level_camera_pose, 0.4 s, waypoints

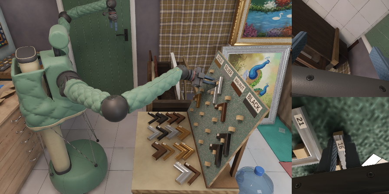R 398 573 1070, 95 30 -1, 22 -67 71, 15. L -302 449 1905, 0 100 0, -47 0 88, 110. Base. Camera 1689, 0 54 84, 100 1 0
R599643517595530499522433571015 L425612726500600500453500588110 B500500500

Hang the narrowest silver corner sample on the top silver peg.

R601645517595530499522433570000 L424612726500600500453500588110
